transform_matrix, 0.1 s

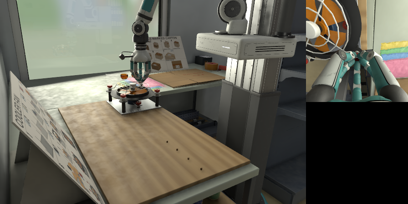R 407 -228 937, 0 0 -100, -78 -63 0, 14, tips 0 -15 147, 13 -4 147, 8 11 147, -9 12 147, -14 -3 147. Base. Camera 782 948 1243, -33 -88 -33, -94 35 1
matrix: 0.627 -0.779 0.000 0.407 -0.779 -0.627 0.000 -0.228 0.000 0.000 -1.000 0.937; gripper: 0.014; thumb: 0.000 -0.015 0.147; index: 0.013 -0.004 0.147; middle: 0.008 0.011 0.147; ring: -0.009 0.012 0.147; little: -0.014 -0.003 0.147
base: 0.000 0.000 0.000

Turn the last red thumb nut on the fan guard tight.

matrix: 0.197 -0.980 -0.001 0.405 -0.980 -0.197 -0.001 -0.227 0.001 0.001 -1.000 0.932; gripper: 0.013; thumb: 0.000 -0.015 0.146; index: 0.015 -0.004 0.147; middle: 0.007 0.013 0.147; ring: -0.008 0.012 0.147; little: -0.013 -0.005 0.146
